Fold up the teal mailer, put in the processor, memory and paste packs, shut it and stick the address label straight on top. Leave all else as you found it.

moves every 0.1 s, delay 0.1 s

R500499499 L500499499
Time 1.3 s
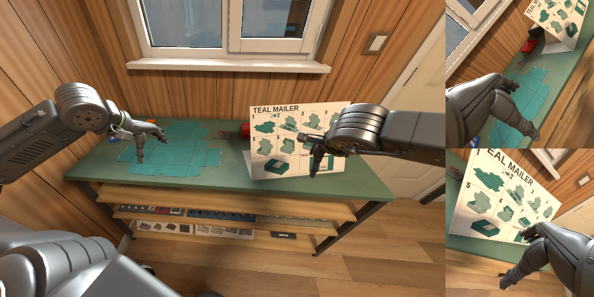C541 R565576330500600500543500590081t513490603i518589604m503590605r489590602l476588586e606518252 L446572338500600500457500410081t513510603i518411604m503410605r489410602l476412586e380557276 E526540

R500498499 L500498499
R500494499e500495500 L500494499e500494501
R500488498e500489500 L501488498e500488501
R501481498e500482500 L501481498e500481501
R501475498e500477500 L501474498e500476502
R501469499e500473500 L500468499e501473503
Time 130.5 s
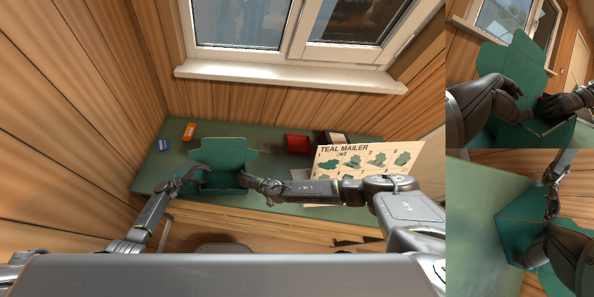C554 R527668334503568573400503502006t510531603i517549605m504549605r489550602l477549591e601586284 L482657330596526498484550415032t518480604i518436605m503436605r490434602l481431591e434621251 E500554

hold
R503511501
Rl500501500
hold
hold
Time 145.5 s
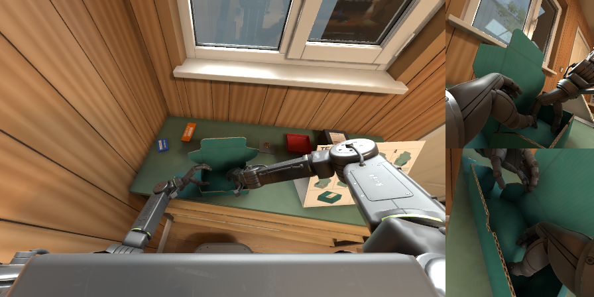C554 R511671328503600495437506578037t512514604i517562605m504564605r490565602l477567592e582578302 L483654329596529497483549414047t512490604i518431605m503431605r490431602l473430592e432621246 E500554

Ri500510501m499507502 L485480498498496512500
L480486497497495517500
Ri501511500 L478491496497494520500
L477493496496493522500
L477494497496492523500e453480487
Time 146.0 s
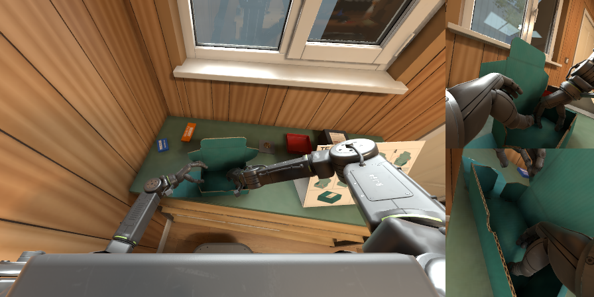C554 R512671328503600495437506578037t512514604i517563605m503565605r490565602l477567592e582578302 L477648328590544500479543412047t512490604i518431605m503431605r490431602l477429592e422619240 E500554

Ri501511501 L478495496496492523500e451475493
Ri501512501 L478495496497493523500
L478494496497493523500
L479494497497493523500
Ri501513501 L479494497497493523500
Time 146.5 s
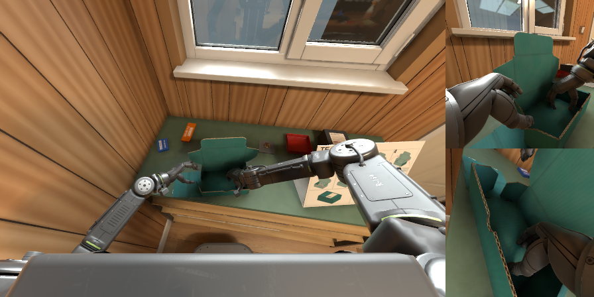C554 R512671328503600495437506578038t512514604i517563605m503565605r490565602l477567592e582578302 L467647326571571505477530408047t512490604i518431605m503431605r490431602l477429592e404609236 E500554

Rm499507502 L479495497497493523500
L478496498497492523500
L477497498497492524500
Ri501514500 L476497498496492524500
L476498498496492524500
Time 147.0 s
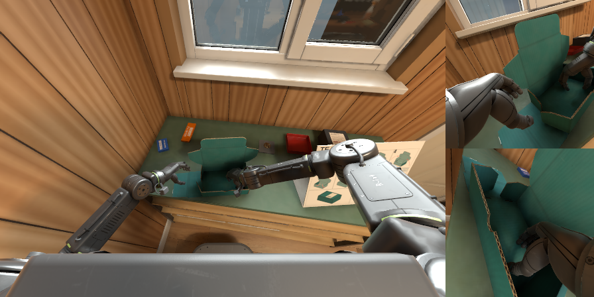C554 R512671328503600495437506578038t512514604i517564605m503566605r490565602l477567592e582578302 L458646325545589508478519404047t512490604i518431605m503431605r490431602l477429592e400607233 E500554

L475499498495492524500
Ri502514501m500506503 L473504497494491523500
L468511496492491522500
L464522494490492517500
Ri502515500 L462531493488492512500
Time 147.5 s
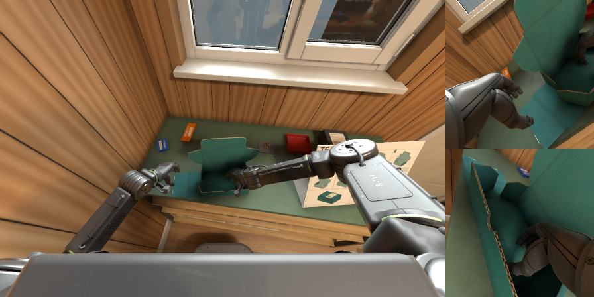C554 R512671328503600495437506578039t512514604i518564605m504566605r490565602l477567592e582578302 L445647323512599503486505401047t512490604i518431605m503431605r490431602l477429592e402608232 E500554

Rm499506502 L464534493488493506500
Ri501515500 L470531495489495502500
L481522497
Ri501515500 L490512499496498500500
Rm499505502
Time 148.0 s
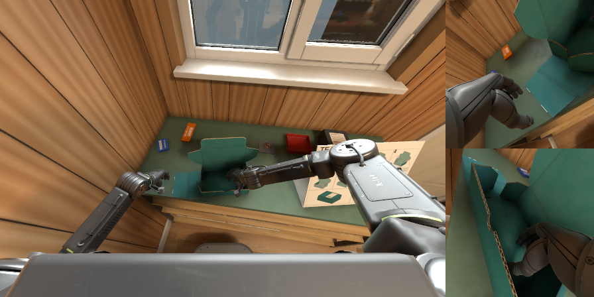C554 R512671328503600495437506578039t512514604i518564605m504566605r490565602l477567592e582578302 L434658320506599491493492401047t512490604i518431605m503431605r490431602l477429592e401607232 E500554

hold
Ri501516500
hold
L502501500
L515502497501501501500
L530503492503501502500
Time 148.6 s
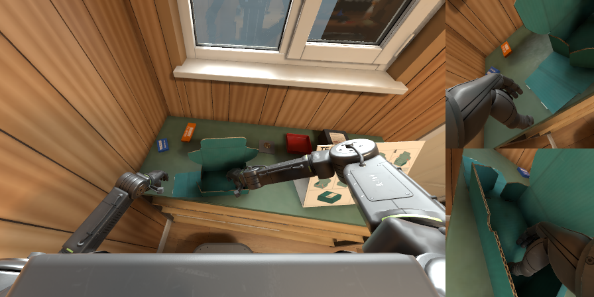C554 R512671328503600495437506578039t512514604i518564605m503566605r490565602l477567592e582578302 L433659320505599490494490401047t512490604i518431605m503431605r490431602l477429592e401607232 E500554

Rm499505502 L547504487504501503500
L557505484505501503500
Ri502517499 L563505483506501503500
L564505484506501503500
L558504491
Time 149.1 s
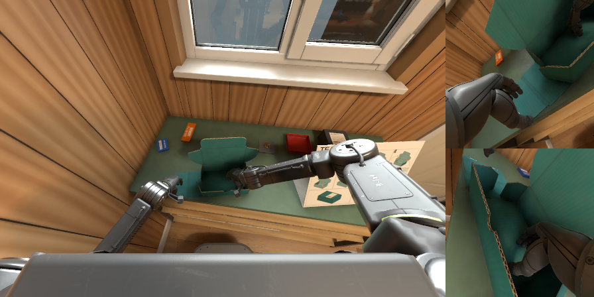C554 R512671328503600495437506578040t512514604i518566605m503566605r490565602l477567592e582578302 L452660314501600496493496400047t512490604i518431605m503431605r490431602l477429592e412613228 E500554

Ri501513500 L551502500503500501500
Rm499504503 L543501507
Ri500510500 L537500510501500500500
Ri500509500 L533500508
L531500503
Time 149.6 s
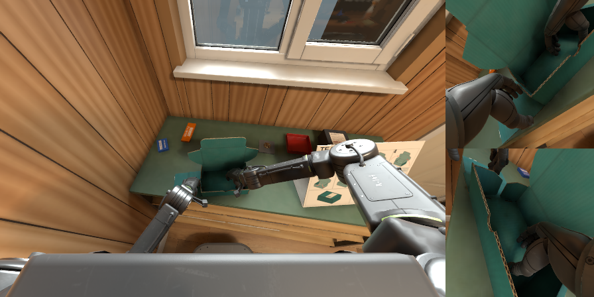C554 R512671328503600495437506577041t512514604i518569605m503565605r490565602l477567592e582578302 L472661315500600500493500400047t512490604i518431605m503431605r490431602l477429592e429620229 E500554

Ri500508500 L528501496
Ri500507500 L525501491
L520501489e508501496
Ri499506500 L515501489e501500497
Ri499505501m500506502 L510501491e498500498
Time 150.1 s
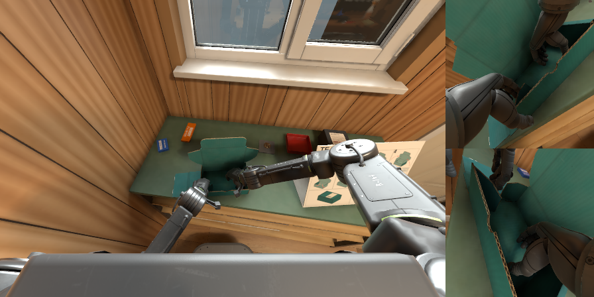C554 R511671328503600495437506577040t512514604i518569605m503565605r490565602l477567592e582578302 L482661312500600500493500400047t512490604i518431605m503431605r490431602l477429592e435621228 E500554

hold
Ri499504501 L498498503
Ri499503500 L490495511
L482489516
Ri499502500 L475484516
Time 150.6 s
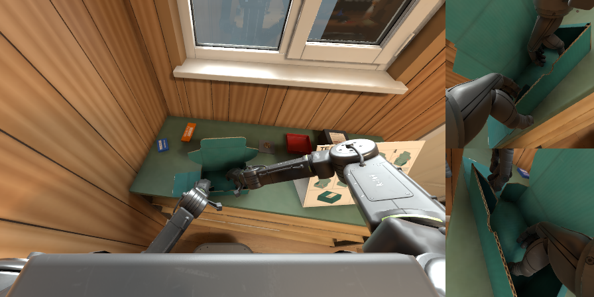C554 R511671328503600495437506577040t512514604i518568606m503565605r490565602l477567592e582578302 L480660312500600500493500400047t512490604i518430605m503431605r490431602l477429592e433621229 E500554

Ri499501500 L466482514499500500500
Rm500507502 L458484510498500500500
Ri499500501 L450488508497500500500e461489505
L444492507497500500500e452484505
Ri499499501 L441497507496500500500e450480504
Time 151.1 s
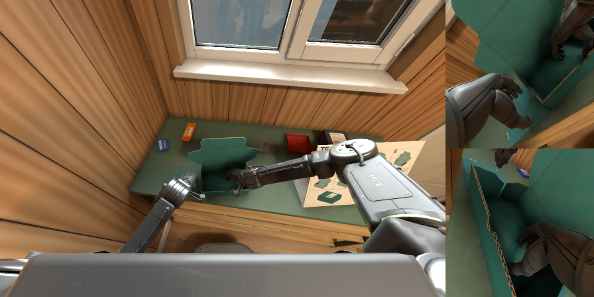C554 R511671328503600495437506577040t512514604i518568605m503564605r490565602l477567592e582578302 L466654316500600498492498400047t512490604i518431605m503431605r490431602l477429592e425619232 E500554

Rm501508501 L440502508496500499500
Ri498498500 L440508508495500498500
Ri498498500 L441511508495500497500
Ri499497500 L447512508495499497500
Rm500506502 L454511507
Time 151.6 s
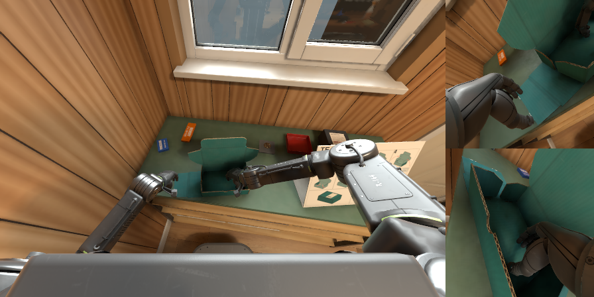C554 R511671328502600495437506577040t512514604i518567605m504566605r490565602l477567592e582578302 L443656318503600492492492401047t512490604i518431605m503431605r490431602l477429592e407611232 E500554

L469507505498499499500
Ri499497501
Ri499496501 L494501502499500500500
hold
Ri499496500
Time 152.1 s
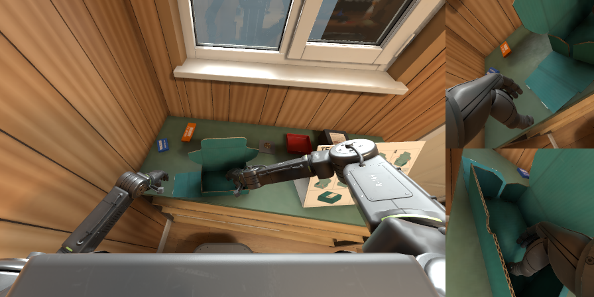C554 R511671328503600495437506578040t512514604i518567606m504566605r490565602l477567592e582578302 L433659320504599489493489401047t512490604i518431605m503431605r490431602l477429592e400607233 E500554

hold
Ri499495500m500506502
Le515511494
Ri499495500m500506502 Le532521488
Le546528486
Le554528487
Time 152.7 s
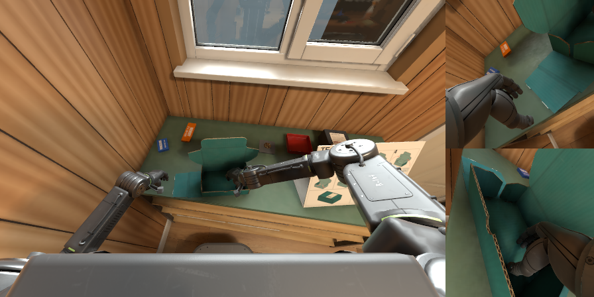C554 R511671328503600495437506578039t512514604i517566606m503565605r490565602l477567592e582578302 L433658320505599489492489401047t512490604i518431605m503431605r490431602l477429592e404609232 E500554

Ri499495500 Le559527490
Le563524494
Le555518498
Ri499494499
L501501500
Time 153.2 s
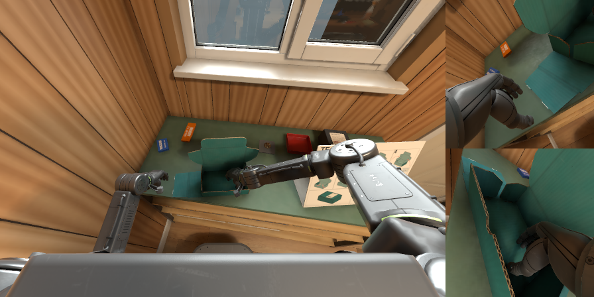C554 R511671328503600495437506577039t512514604i517566606m504565605r490565602l477567592e582578302 L433658320505599489492489401047t512490604i518431605m503431605r490431602l477429592e429620228 E500554

hold
Rm499506502
hold
Ri500494500
hold
L502509500500499500500e498499498
L503523500500497500500e496499497
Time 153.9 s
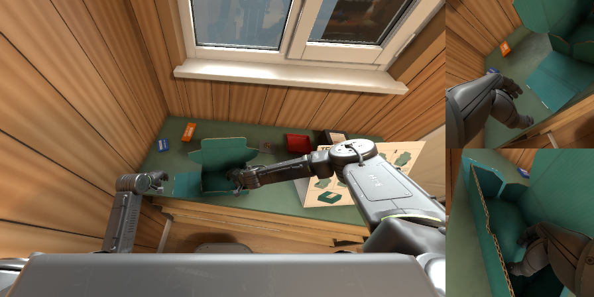C554 R511671328503600495437506577039t512514604i517566605m503565605r490565602l477567592e582578302 L433659320504599489492489401047t512490604i518431605m503431605r490431602l477429592e430620228 E500554

L504531500e498499497
L505532500500497500500e502500498
Ri500493500 L505528500
Rm499507502 L505522500
L506515500
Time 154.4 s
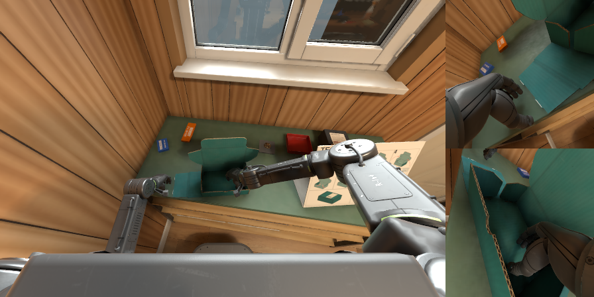C554 R511671328503600495437506578039t512514604i517566605m504565605r490565602l477567592e582578302 L434670320505599489496489401047t512490604i518431605m503431605r490431602l477429592e430620228 E500554

L509508500e500501500
Ri500493500 L510504500e496500500
L511503500m501499501e494499501
L509502500e495499501
Ri500492500m499506502 L506500500m501498501
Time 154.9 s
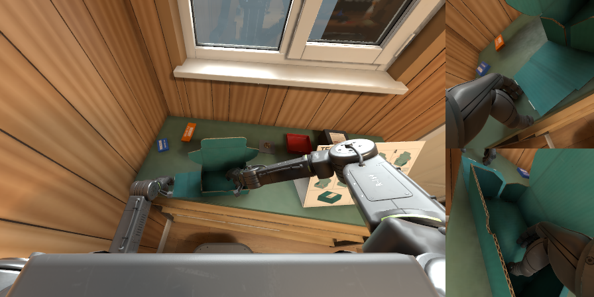C554 R511671328503600495437506578039t512514604i517566605m504566605r490565602l477567592e582578302 L437672320505599490496490401046t512490604i517431605m503432605r490431602l477429592e430620228 E500554

L505497500
L504494500
L505490500i502499500m500497501
L506487500m500499500
L508485501500501500500m500501500
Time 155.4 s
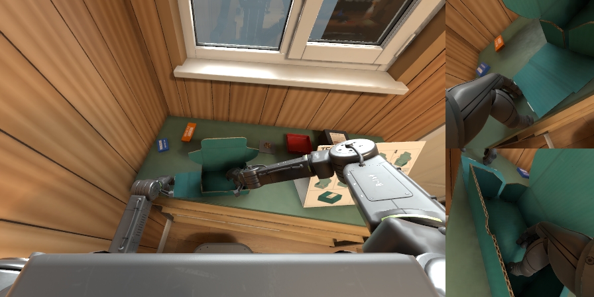C554 R512671328503600495437506578039t512514604i517565606m503565605r490565602l477567592e583578302 L438670320505599489497489401047t512490604i516432605m504430606r490431602l477429592e429620228 E500554

Ri501493500m499507502 L510483501i503499500
L513482501
L513481501
L515482501i499500500
Ri500493499 L519483501e503501504
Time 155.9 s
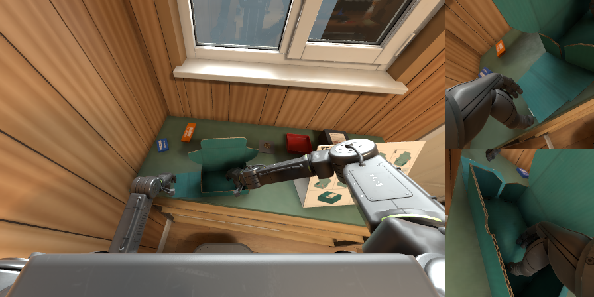C554 R511671328503600495437506578039t512514604i518565606m503566605r490565602l477567592e582578302 L442663320504599489496489401047t512490604i519431605m504431606r490431602l477429592e430620228 E500554

L509486501e489498504
L492490500e478495502
L477500499
L470512498
L475515498
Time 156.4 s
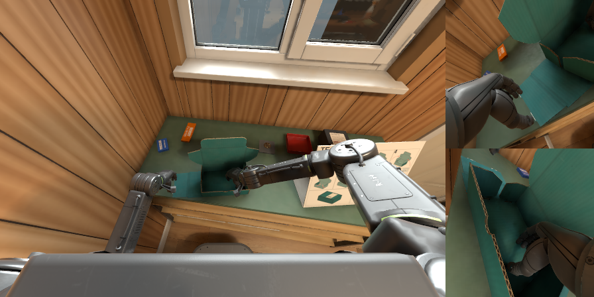C554 R511671328503600495437506578039t512514604i518565605m503565605r490565602l477567592e582578302 L442659320504599489496489401047t512490604i517431605m504431606r490431602l477429592e426619229 E500554

hold
Ri499493499
L498502500
hold
hold
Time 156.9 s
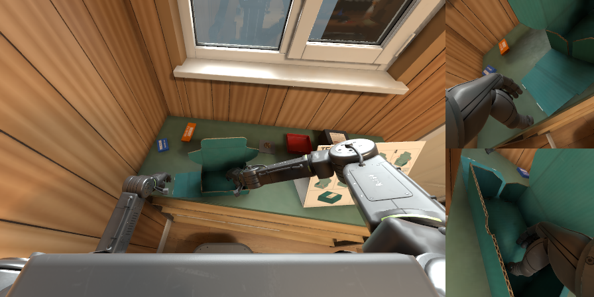C554 R511671328503600495437506578039t512514604i518564605m503565605r490565602l477567592e582578302 L436663320505599489496489401047t512490604i517431605m504431606r490431602l477429592e422618228 E500554

Ri500495500
hold
Rm500506503
L501499499
Ri500496500
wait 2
L499505499
Ri500497500 L496510499
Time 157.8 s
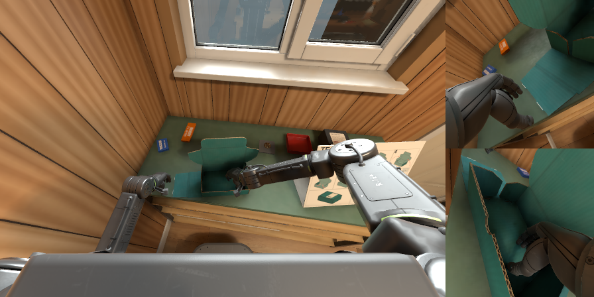C554 R511671328503600495437506578038t512514604i518564605m503566605r490565602l477567592e582578302 L435663319505599489496489401047t512490604i517431605m504431606r490431602l477429592e422618228 E500554

L497517499
L500522499
Ri500497501 L503522500
Ri500498501 L504519500
L507513501
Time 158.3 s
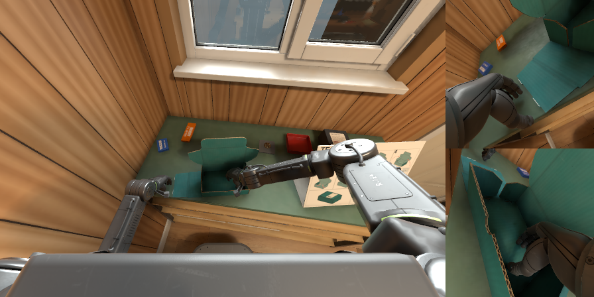C554 R511671328503600495437506578039t512514604i518564606m503566605r490565602l477567592e582578302 L435671319505599489496489401047t512490604i517431605m504431606r490431602l477429592e423618227 E500554

L509507501
L511504500m500499500
Rm499505502 L510503500
Ri500498499 L508501500
L506499500m500497501
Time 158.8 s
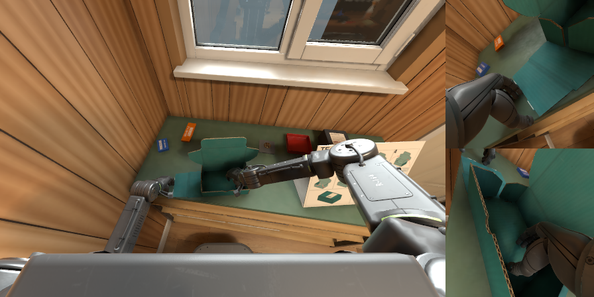C554 R511671328503600495437506578039t512514604i518564606m503566605r490565602l477567592e582578302 L438672320504599490496490401046t512490604i516431605m503433604r490431602l477429592e425619228 E500554

Ri500499499m500504502 L505495500i502500500
Ri500499500 L504492500
L505489500i502500501
Ri500500501m500505503 L506486500m500501500
L508484500i503500501
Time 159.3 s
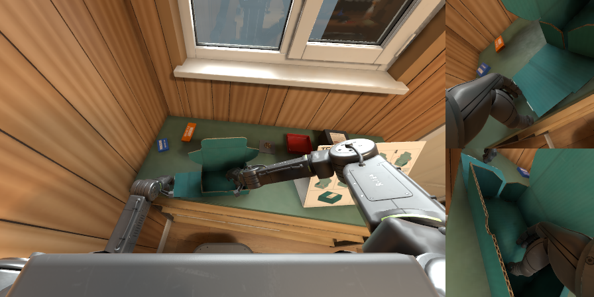C554 R512671328503600495437506578038t512514604i518564605m503565605r490565602l477567592e582578302 L438669319504599489497489401047t512490604i515431606m503430605r490431602l477429592e426619227 E500554

Ri500501501 L511482501i503500500
Rm500505503 L514482501
L517482501i504499500
L522483501i506499500
Ri500502501m500505503 L523484501
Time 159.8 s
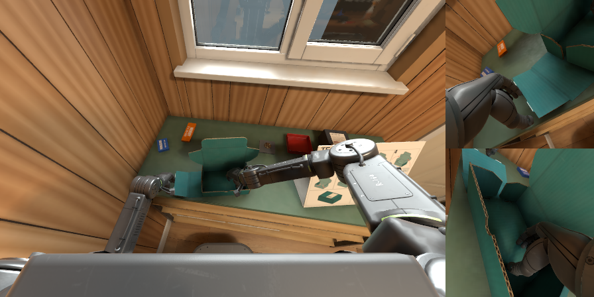C554 R512671328503600495437506578038t512514604i517563605m503565605r490565602l477567592e583578302 L442662320504599490497490401046t512490604i515432605m503431605r490431602l477429592e427619228 E500554

Ri500503501 L510488500
Ri500504501 L492495499i507498501
L478506498i506498501
Ri500504500m501506503 L472514499i504498500
Ri500505500 L477514499i498500500
